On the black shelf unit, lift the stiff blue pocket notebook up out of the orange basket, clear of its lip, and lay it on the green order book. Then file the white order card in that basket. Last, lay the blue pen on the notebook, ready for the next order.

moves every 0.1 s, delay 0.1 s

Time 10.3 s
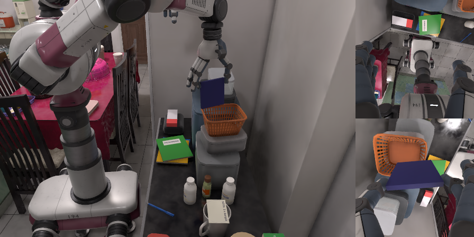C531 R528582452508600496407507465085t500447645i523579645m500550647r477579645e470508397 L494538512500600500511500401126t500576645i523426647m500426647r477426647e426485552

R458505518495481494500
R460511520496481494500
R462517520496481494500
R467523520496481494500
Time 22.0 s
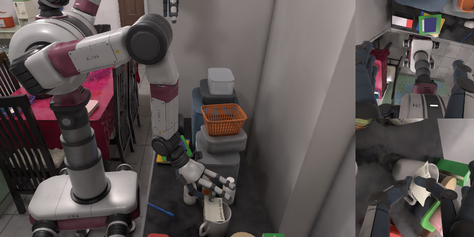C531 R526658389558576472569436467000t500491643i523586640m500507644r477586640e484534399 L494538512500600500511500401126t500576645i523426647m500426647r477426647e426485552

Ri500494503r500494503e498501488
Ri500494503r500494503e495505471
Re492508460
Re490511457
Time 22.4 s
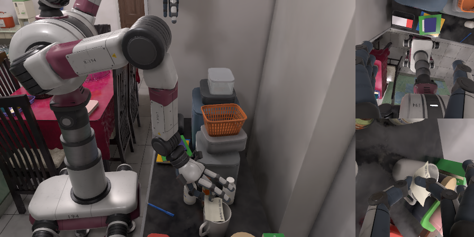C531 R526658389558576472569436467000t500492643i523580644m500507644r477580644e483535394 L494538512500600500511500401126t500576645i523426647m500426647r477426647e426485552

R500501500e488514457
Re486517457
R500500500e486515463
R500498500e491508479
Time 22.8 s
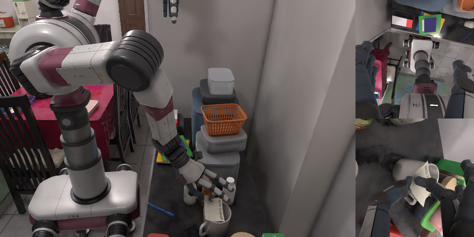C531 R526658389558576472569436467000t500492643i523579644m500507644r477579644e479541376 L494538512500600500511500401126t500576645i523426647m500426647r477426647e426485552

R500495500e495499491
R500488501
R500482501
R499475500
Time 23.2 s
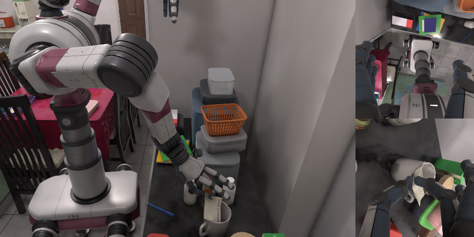C531 R525654389558576472569436467000t500492643i523579644m500506644r477579644e476541370 L494538512500600500511500401126t500576645i523426647m500426647r477426647e426485552

R499468501501502501500
R499459502502504501500
R499453505503507501500e481462498
R500450507505511502500
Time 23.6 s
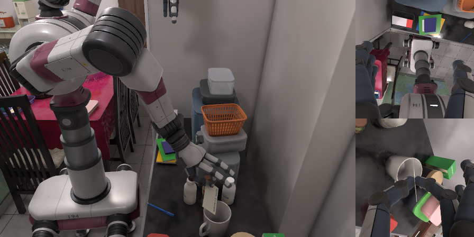C531 R525640390557577472568437463000t500492643i523579644m500506644r477579644e471530369 L494538512500600500511500401126t500576645i523426647m500426647r477426647e426485552

R501450510506514503500
R504451514507514504500
R506452517507515504500e485469514
R509454521507515503500e489476514
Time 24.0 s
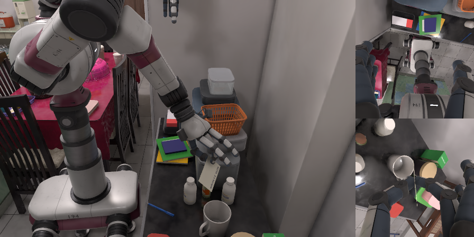C531 R526619394548583469562444445000t500492643i523579644m500506644r477579644e463513372 L494538512500600500511500401126t500576645i523426647m500426647r477426647e426485552

R510457525506515503500e494482516
R512461530506515504500
R514464534507514504500
R515469537507514503500
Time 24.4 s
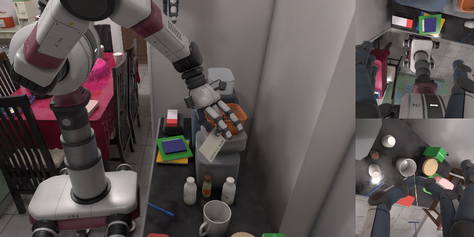C531 R530601406537587468551453428000t500492643i523579644m500506644r477579644e460505379 L494538512500600500511500401126t500576645i523426647m500426647r477426647e426485552

R516474540507515503500
R518478543507515503500
R519483544507514503500
R519487545507514503500
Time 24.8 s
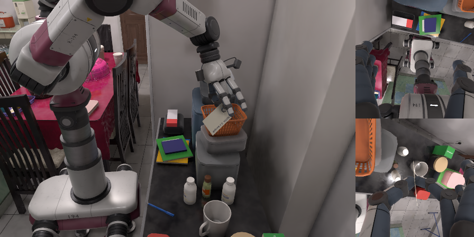C531 R536590423526592471536463414000t500492643i523579644m500506644r477579644e465505390 L494538512500600500511500401126t500576645i523426647m500426647r477426647e426485552

R519491546507514503500
R519496547507513502500
R519501546506512502500
R518509542504508501500
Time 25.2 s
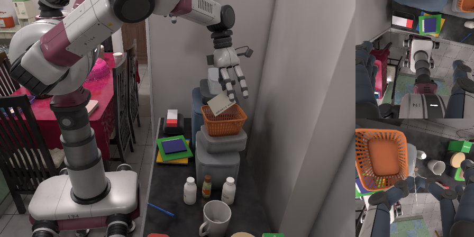C531 R544587442516596476519473406000t500492643i523579644m500506644r477579644e473511406 L494538512500600500511500401126t500576645i523426647m500426647r477426647e426485552

R515518536502504500500
R510529524
R505536512t500506498i500499501m500489495r500499501
R503539502e507515505
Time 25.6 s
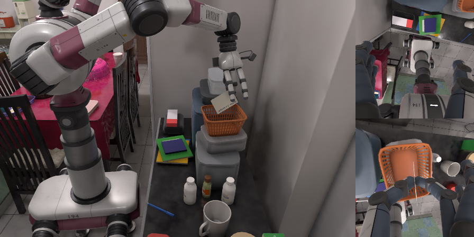C531 R549597456513596477514476404000t500492643i523579644m500506644r477579644e480522420 L494538512500600500511500401126t500576645i523426647m500426647r477426647e426485552

R501536499e506513503
R500528499e504510500
R500520499e503507501
R500512499m500488494e502504501
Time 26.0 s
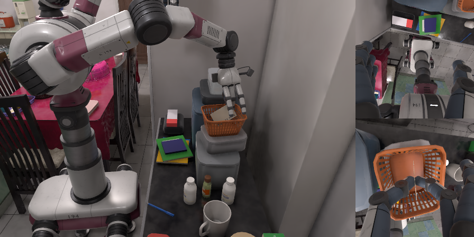C531 R549610456514596477514476404000t500493643i523578645m500506644r477578645e482528422 L494538512500600500511500401126t500576645i523426647m500426647r477426647e426485552

R500506499
R500502500
hold
R500500500
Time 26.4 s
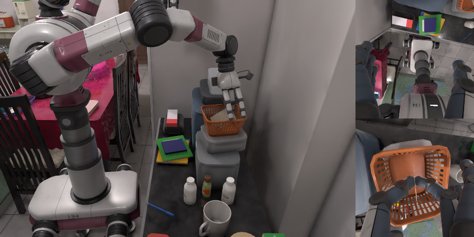C531 R549613455514596478514476404000t500493643i523578645m500506644r477578645e483529422 L494538512500600500511500401126t500576645i523426647m500426647r477426647e426485552

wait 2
Rt500503499m500494498
Rt500499500m500501500
R500497501t500498500m500502500
R500493503
R499486506
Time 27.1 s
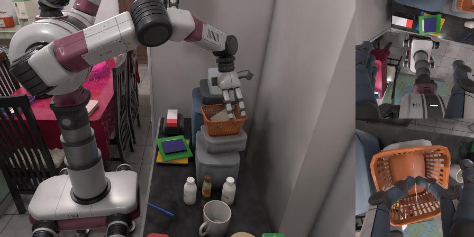C531 R549612456514596478514476404000t500492643i523578645m500508645r477578645e483529422 L494538512500600500511500401126t500576645i523426647m500426647r477426647e426485552

R498478509
R498477510
R499483508
R500491504
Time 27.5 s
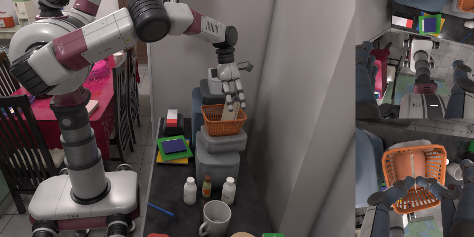C531 R549605459514596478514476404000t500491643i523578645m500508645r477578645e481526424 L494538512500600500511500401126t500576645i523426647m500426647r477426647e426485552

R500496501
hold
R500500500
hold
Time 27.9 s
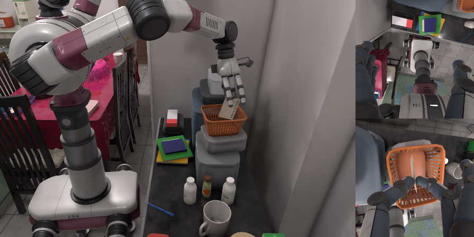C531 R549602460514596478514476404000t500491643i523578645m500508645r477578645e481525424 L494538512500600500511500401126t500576645i523426647m500426647r477426647e426485552

hold
hold
hold
hold
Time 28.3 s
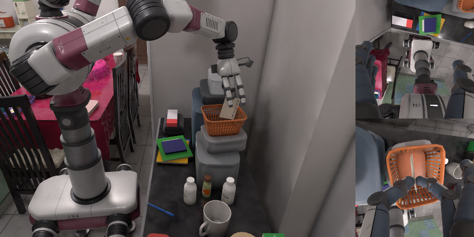C531 R549602460514596478514476404000t500491643i523578645m500508645r477578645e481525424 L494538512500600500511500401126t500576645i523426647m500426647r477426647e426485552

hold
hold
R499502498501500501500
R499504496
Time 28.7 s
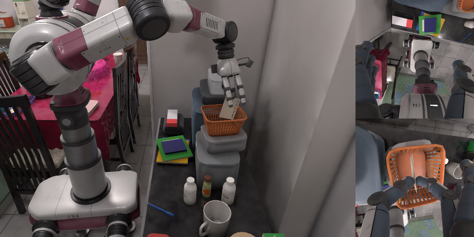C531 R549602460514596478514476404000t500491643i523578645m500508645r477578645e481525424 L494538512500600500511500401126t500576645i523426647m500426647r477426647e426485552

R498506494501501501500
R496508492502501502500
R496509490503500502500
R496509490502500502500
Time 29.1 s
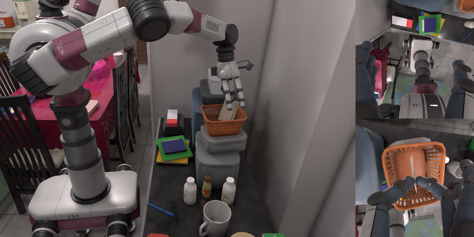C531 R548605458512597479514478403000t500491643i523578645m500508645r477578645e481526421 L494538512500600500511500401126t500576645i523426647m500426647r477426647e426485552

R497506493
R498505495501500501500t500496500i500502499m500504500r500502499
Rt500489501i500513493m500511501r500513493
Rt500488501i500517490r500517490
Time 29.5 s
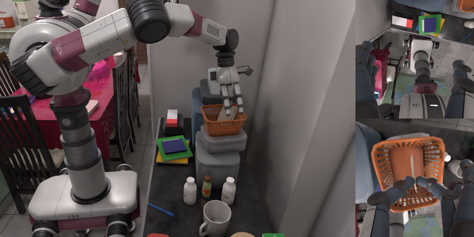C531 R547608454510598482514480403001t500490643i523578645m500509645r477578645e482526417 L494538512500600500511500401126t500576645i523426647m500426647r477426647e426485552

Rt500490501i500517489m500509501r500517489
Rt500494501i500512492m500505501r500512492
Ri500509493r500509493
hold
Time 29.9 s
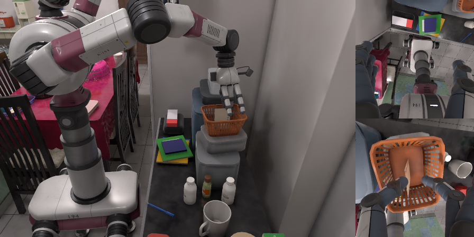C531 R546608454510598482514481403023t500479644i523597634m500520646r477597634e482526417 L494538512500600500511500401126t500576645i523426647m500426647r477426647e426485552

Ri500503497r500503497
R500499500
R500495501
R500489502i500503497r500503497
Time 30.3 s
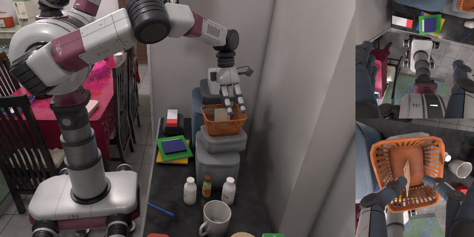C531 R546607454510598482514481403025t500478645i523600632m500521646r477600632e482526417 L494538512500600500511500401126t500576645i523426647m500426647r477426647e426485552

R499482504
R499479504
R500482504
R500487502
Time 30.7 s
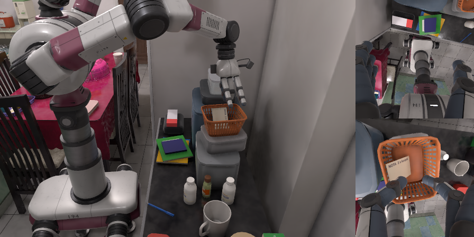C531 R546600456510598482514481403025t500478645i523600632m500521646r477600632e481523418 L494538512500600500511500401126t500576645i523426647m500426647r477426647e426485552

R500494501
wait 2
Rt500499500
Rt500492503m500508503
Rt500475506m500525505
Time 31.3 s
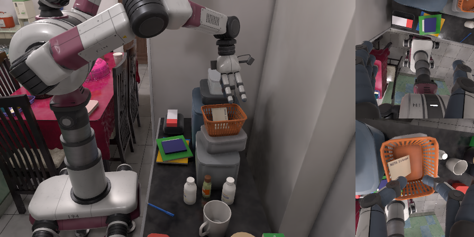C531 R546598456510598482514481403025t500478645i523600632m500521646r477600632e480522418 L494538512500600500511500401126t500576645i523426647m500426647r477426647e426485552

Rt500461504m500542503
Rt500457499m500545498
Rt500467496m500532495
Rt500480495
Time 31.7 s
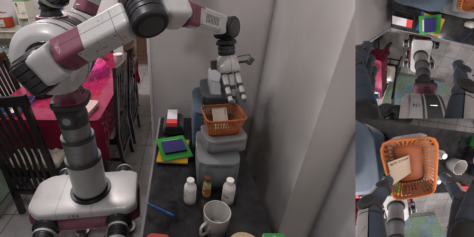C531 R546598456510598482514481403094t500446651i523600632m500558651r477600632e480522418 L494538512500600500511500401126t500576645i523426647m500426647r477426647e426485552

Rt500489496
hold
R499500500t500500498i500503497m500497499r500503497
R496499497500501500500t500510499m500488500
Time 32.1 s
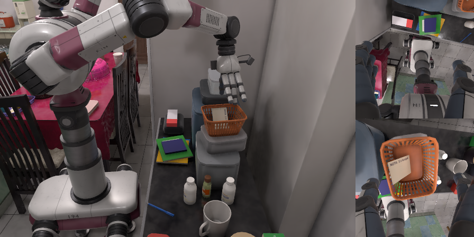C531 R546598456510598482514481403126t500427646i523600632m500574647r477600632e480522418 L494538512500600500511500401126t500576645i523426647m500426647r477426647e426485552

R491498492501502500500t500511499
R482497484501503500500t500510500m500489500
R474497478502505500500t500508500i500503497m500489500r500503497e487477473
R469497474502506501500t500506500m500489500
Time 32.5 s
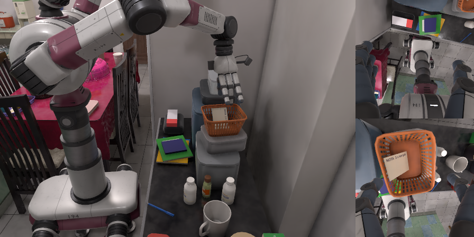C531 R542597453510598483512482402107t500437645i523600632m500561647r477600632e478519413 L494538512500600500511500401126t500576645i523426647m500426647r477426647e426485552

R468497473502506501500t500506500m500489500
R467498472501505501500t500506499m500489499
R467500472501505501500t500507499m500489495
R467501472501506501500t500508499m500488490
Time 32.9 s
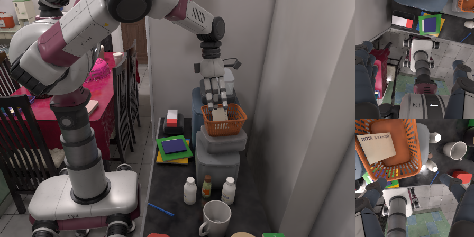C531 R529596442508598485504484401087t500444645i523599632m500548647r477599632e471509399 L494538512500600500511500401126t500576645i523426647m500426647r477426647e426485552

R468502473502506501500t500508500m500487485
R469504472502506501500t500509497m500489488e480489473
R469506472501506501500t500509494m500490493e480491474
R469508473501506501500t500509491m500490498e480494474
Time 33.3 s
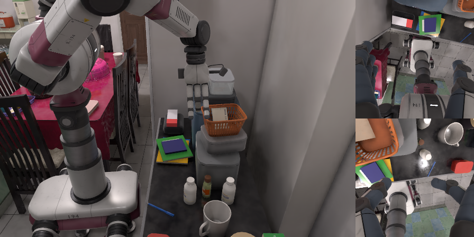C531 R515597430507599487496487401062t500452645i523599632m500532633r477599632e462504386 L494538512500600500511500401126t500576645i523426647m500426647r477426647e426485552

R469510473501506501500t500510488m500488499
R471513473501506501500t500512489m500495500
R472516473501505501500t500510492m500495500
R473520474501505501500t500508496m500496500
